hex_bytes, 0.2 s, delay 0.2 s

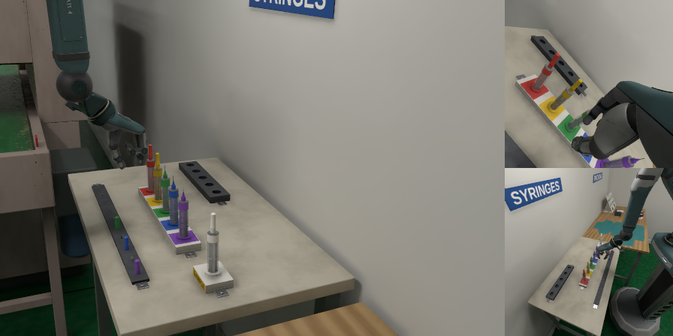R -285 433 1194, 4 100 2, 83 -4 56, 13, tips 15 27 124, 15 66 126, 7 44 74. Base. Camera 597, 1 34 94, 100 -3 0

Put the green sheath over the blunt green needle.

77172896680D805878DCA800800800800800800800800800800800800
